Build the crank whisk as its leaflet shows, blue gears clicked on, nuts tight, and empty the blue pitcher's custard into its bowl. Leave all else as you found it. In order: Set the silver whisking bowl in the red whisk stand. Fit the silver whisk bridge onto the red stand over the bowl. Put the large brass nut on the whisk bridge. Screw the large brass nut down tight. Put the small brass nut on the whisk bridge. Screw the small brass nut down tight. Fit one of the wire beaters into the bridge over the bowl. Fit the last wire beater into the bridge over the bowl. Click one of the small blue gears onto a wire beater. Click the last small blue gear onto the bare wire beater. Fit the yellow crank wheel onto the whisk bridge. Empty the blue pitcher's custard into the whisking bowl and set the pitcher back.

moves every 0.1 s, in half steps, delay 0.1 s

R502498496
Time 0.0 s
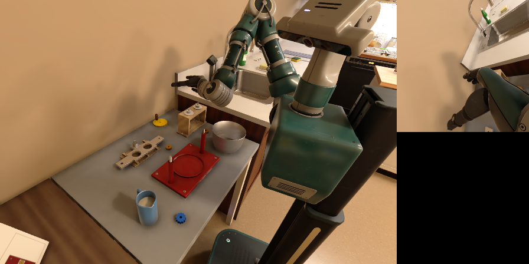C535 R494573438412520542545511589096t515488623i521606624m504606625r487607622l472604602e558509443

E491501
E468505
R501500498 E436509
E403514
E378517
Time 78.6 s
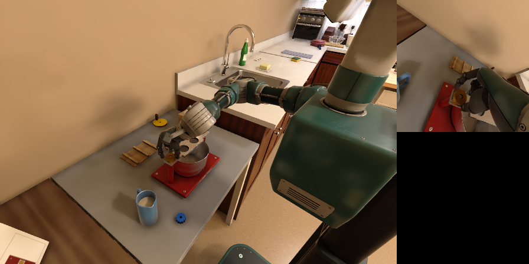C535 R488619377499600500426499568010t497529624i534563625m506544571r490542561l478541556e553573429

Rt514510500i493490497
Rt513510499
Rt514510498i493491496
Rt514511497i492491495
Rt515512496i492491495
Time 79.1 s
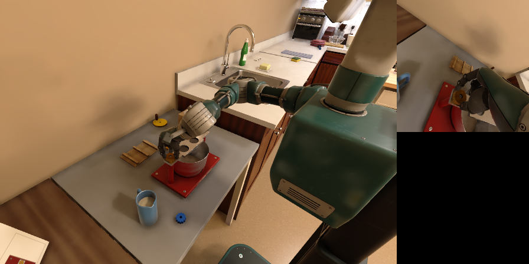C535 R489619377499600500426499568008t501529625i529560625m506544571r490542561l478541556e553573429

Rt515514496i492490495
Rt514515496i493489496
Rt513517496i494488496
Rt512518495
Rt505501499i497502500
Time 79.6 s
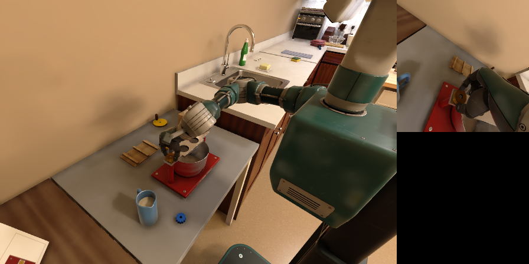C535 R489619377499600500426499567016t512524625i517565624m506544571r490542561l478541556e553573429

Rt504498499i499505500
Rt502497499i499506500
Rt497498500i503504500
Rt488500500i510500500
Rt482505500i517495500
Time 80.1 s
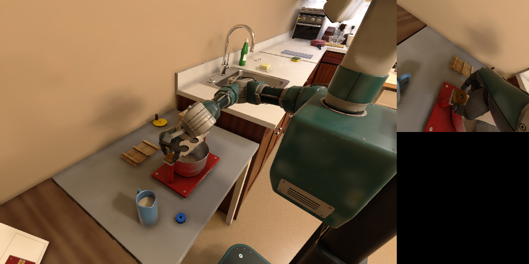C535 R488619377499600500426499567022t517521624i515572625m506544571r490542561l478541556e553573429

Rt483509500i516492500
Rt492510500i508491500
Rt503512500i499488499
Rt510515499i492485496
Rt512516498i491486495
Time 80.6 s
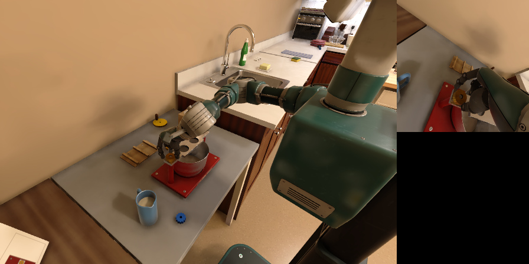C535 R489619377499600500426499567008t497529624i533561625m506544571r490542561l478541556e553573429

Rt514511499i493491496
R499500498i493491496
Rt515511498i493491496
Rt515512497i492491496
Rt515514496i492490495
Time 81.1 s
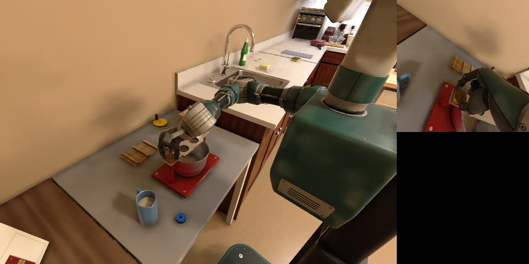C535 R489619377499600500426499567010t502528625i529561625m506544571r490542561l478541556e553573429

Rt515515495i492489495
Rt513517495i493488495
Rt512518495i496487496
hold
Rt502499499i498504500
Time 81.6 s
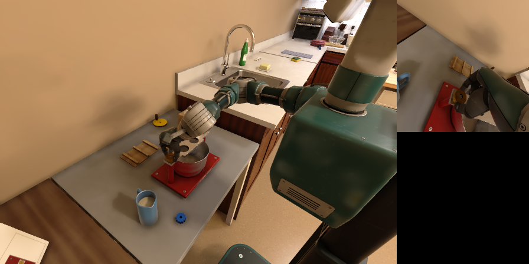C535 R489619377499600500426499568017t515524625i516566624m506544571r490542561l478541556e553573429

Rt501496499i499506500
Rt499497499i501506500
Rt492499500i507503500
Rt484503500i514497500
Rt482508500i517492500
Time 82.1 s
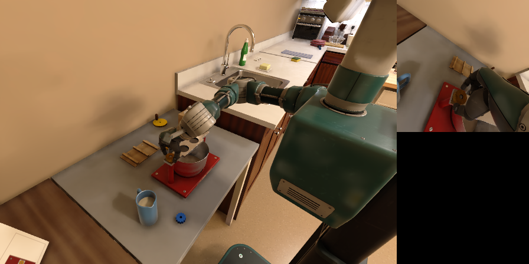C535 R488619377499600500426499567023t515520624i517572625m506544571r490542561l478541556e553573429

Rt488510500i511491500
Rt498511500i502490499
Rt507514499i494487497
Rt512515499i492485496
Rt513511500i493490497
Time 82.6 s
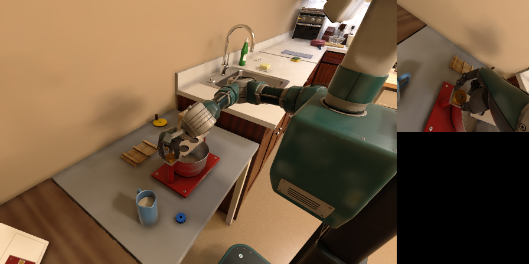C535 R489619377499600500426499568007t498530624i532559624m506544571r490542561l478541556e553573429

Rt514510499
Rt514511498i492491496
Rt515511497i492491495
Rt515513497i492490495
Rt516514496i493489495
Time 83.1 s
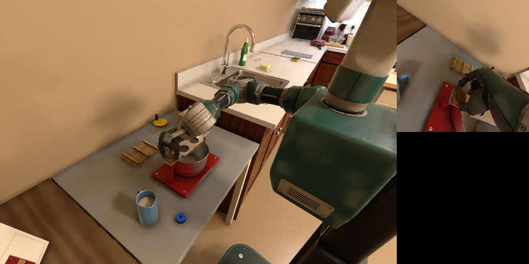C535 R489619377499600500426499567011t503527625i527562625m506544571r490542561l478541556e553573429

R500500497t515516495i494488495
Ri495487496
Rt511518495i497486496
Rt505501499i496502500
Rt504498500i498505500
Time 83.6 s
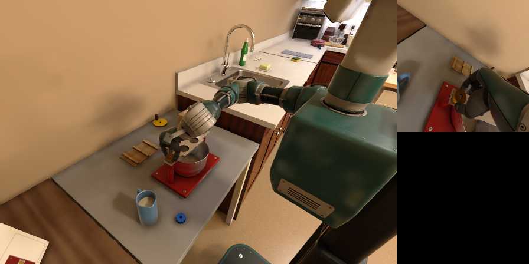C535 R489619377499600500426499567017t514523625i516566625m506544571r490542561l478541556e553573429

Rt502497500i499505500
Rt495498500i504503500
Rt487501500i512499500
Rt481506500i517494500
R500500497t484509500i515492500
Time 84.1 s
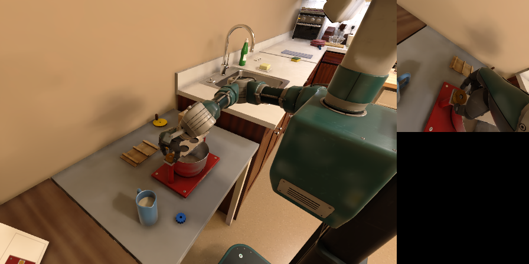C535 R488619377499600500426499567022t512521625i520571625m506544571r490542561l478541556e553573429

Rt494510499i506491499
Rt505513499i497488498
Rt511515498i491485496
Rt514511500
Ri493491497
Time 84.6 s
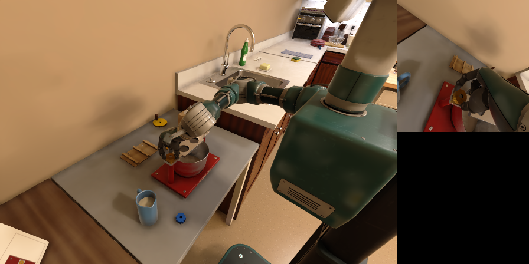C535 R489619377499600500426499568006t498531624i531559624m506544571r490542561l478541556e553573429

Rt514510499i493491496
Rt515511498i493491496
Rt515513496i493490495
Rt515514496i492490495
Rt515515495i493489495
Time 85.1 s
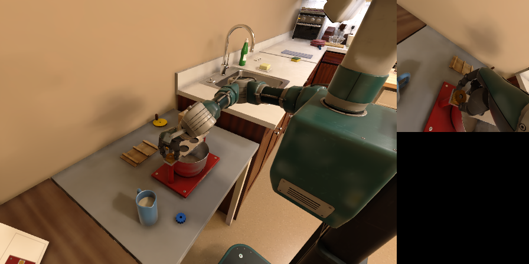C535 R489619377499600500426499568012t504526625i526562625m506544571r490542561l478541556e553573429

Ri494488495
Rt511518495i496487496
Rt505501499i496502500
Rt504499499i498505500
Rt503497499i499506500
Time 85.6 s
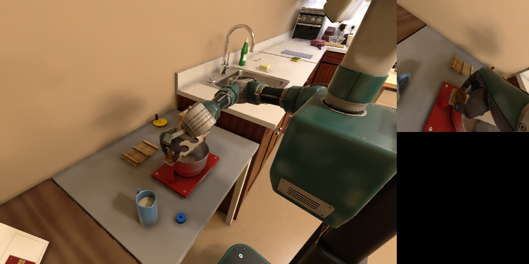C535 R489619377499600500426499568017t515523625i515566625m506544571r490542561l478541556e553573429

Rt499498500i502504500
Rt490500500i509501500
Rt483504500i516496500
Rt482508500i516492500
Rt489509500i509491500
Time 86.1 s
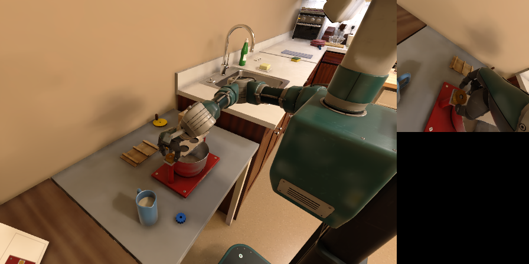C535 R488619377499600500426499567021t507522624i524571625m506544571r490542561l478541556e553573429

Rt500512500i500489499
Rt509514499i493486497
Rt512516499i491486496
Rt514511500i494490497
Rt514510499i494491496
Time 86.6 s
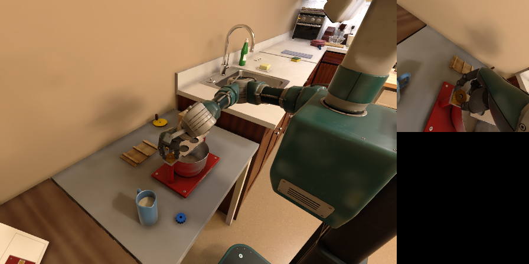C535 R489619377499600500426499568006t499531624i531559625m506544571r490542561l478541556e553573429

Rt515511498i493491496
Rt515511497i492491495
Rt516513496i492490495
Rt515514496i492489495
R500500497t515516495i493488495
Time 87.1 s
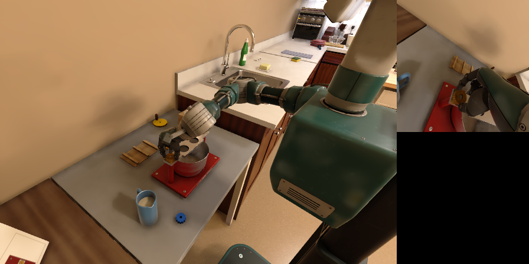C535 R489619377499600500426499568013t505526625i525563625m506544571r490542561l478541556e553573429

Rt514517495i495487495
Ri498486496
Rt504500499i497503500
Rt502497499i498506500
Rt499497500i499505500
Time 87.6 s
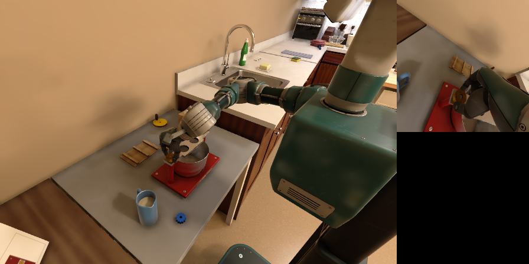C535 R489619377499600500426499567018t517523624i516567625m506544571r490542561l478541556e553573429

Rt493499500i506503500
Rt485503500i513498500
Rt482507500i518493500
Rt486509500i512491500
Rt496510500i504490499
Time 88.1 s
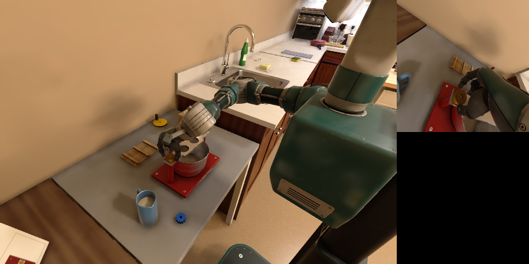C535 R488619377499600500426499568019t503523624i528569625m506544571r490542561l478541556e553573429

Rt506513500i495487498
Rt512515499i492486496
Rt514511500
Rt514510499i494491496
Rt514510498i493491496
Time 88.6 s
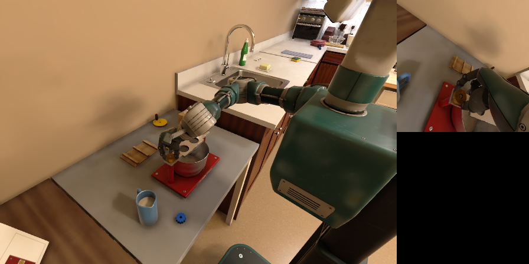C535 R489619377499600500426499568006t499531625i531559624m506544571r490542561l478541556e553573429

Rt515511497i492491495
Rt515512497i491491496
Rt515513496i492490495
Rt515515496i493489496
Rt514517496i495488496
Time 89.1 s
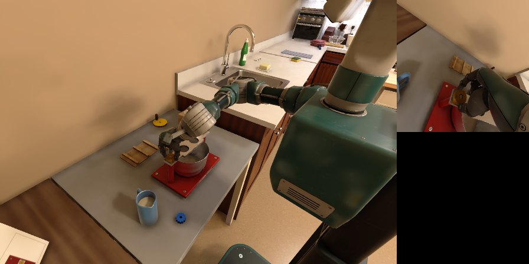C535 R489619377499600500426499567014t506525625i523564625m506544571r490542561l478541556e553573429

Rt513517495
Rt508500499i496503500
Rt508497500i497505500
Rt507497500i498506500
Rt499498500i503504500
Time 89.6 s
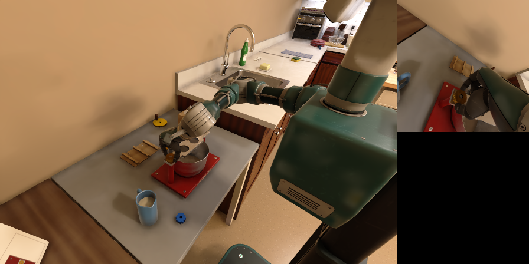C535 R489619377499600500426499567020t514522624i515568625m506544571r490542561l478541556e553573429

Rt489501500i510500500
Rt482506500i516495500
Rt483509500i515492500
Rt492510500i508491500
Rt503512499i499489498
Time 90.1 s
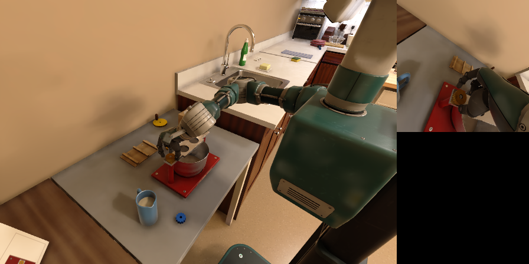C535 R488619377499600500426499568016t500525625i531567625m506544571r490542561l478541556e553573429

Rt510515498i492486496
Rt512515498i492487496
Rt513510500i493490497
Rt514509499i493491496
Rt515510498i493491496
Rt516511497i492491495
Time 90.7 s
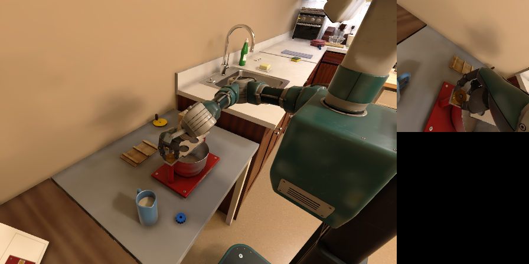C535 R489619377499600500426499567006t499531624i529559625m506544571r490542561l478541556e553573429

Rt518511497i492491496
Rt519512497i492491496
Rt520513497i493490496
hold
Rt519515497
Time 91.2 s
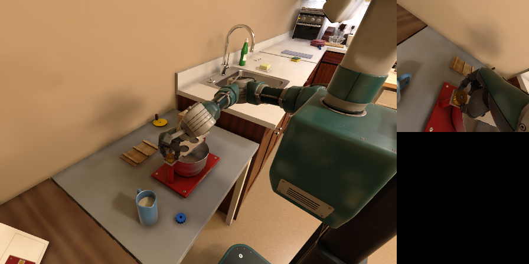C535 R488619377499600500426499567012t501527623i521564624m506544571r490542561l478541556e553574429

Rt515510499i497493498
Rt512500500i498502500
Rt511494500i498508500
hold
Rt504498500
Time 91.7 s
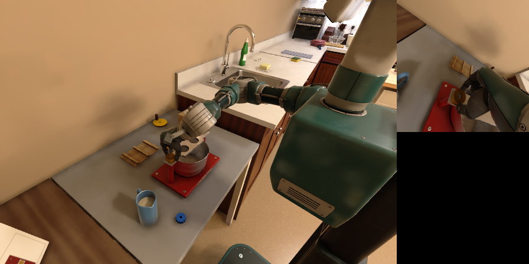C535 R489619377499600500426499567019t512522624i515568624m506544571r490542561l478541556e553573430

Ri500501500
Ri501500500
Ri500500501
Rt499500500m500500502r500499502l500499501
Rr500498504l500498503
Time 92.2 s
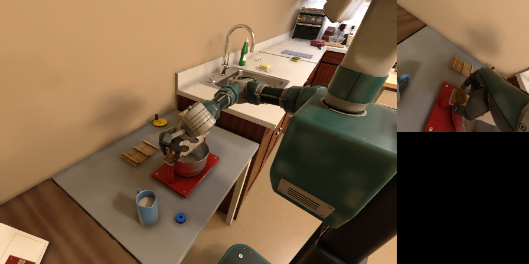C535 R488619377499600500426499568024t516520624i515573625m506544571r490542561l478541556e553573429

Rt499501500m500500502
Rt499504500i500495500m500499502r500499503l501499503
R500500497
Rt500504500i500495500
Rt500498500i500495500
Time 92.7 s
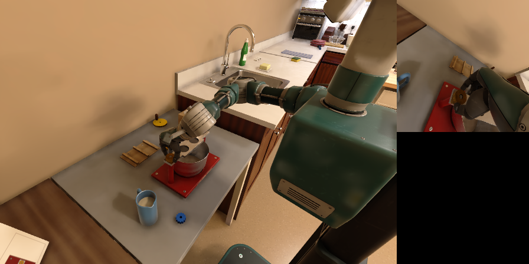C535 R489619377499600500426499568019t515522624i515569625m506543574r490540566l479539560e553573429

Rt500498500i500495500
Rt500502500i500498499
Rt501509499i501493498m500500499r500500498l500501499
Rt501514497i502488496m500500497r500500497l501500497
Rt501515497i502486496r500500497l501500497
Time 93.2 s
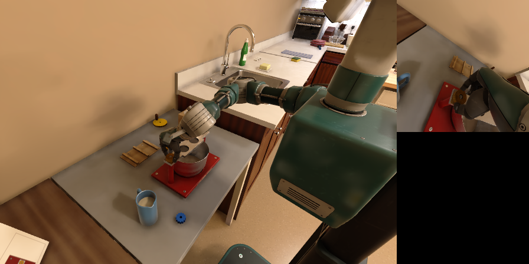C535 R489619377499600500426499568017t515523624i515566625m506543573r490540565l479539559e553573429

Rm500500497r500500497l501500497
Rm500500497r500500497l500500497
Rm500500497r500500497
Rm500500497r500500497l500500498
Rm500500497r500500497l500501498
